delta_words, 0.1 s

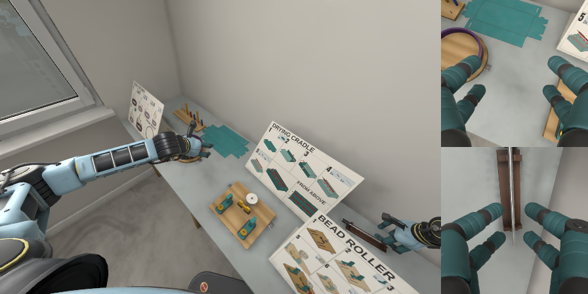R 615 658 161, 9 97 23, 62 -23 75, 21, tips 19 -19 131, 19 18 131, -19 18 131, -19 -18 131. L -83 484 452, 32 69 65, 90 1 -44, 69, tips 19 42 131, 19 -42 131, -19 -42 131, -19 42 131. Base. Camera 761, 0 74 68, 100 0 0

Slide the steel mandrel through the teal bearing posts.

R right 14 down 35 away 6 tipnear 1 ccw 1 tipright 4t500500500i500500500m500500500r500500500 L right 0 close 1t500500500i500500500m500500500r500500500 B500500500
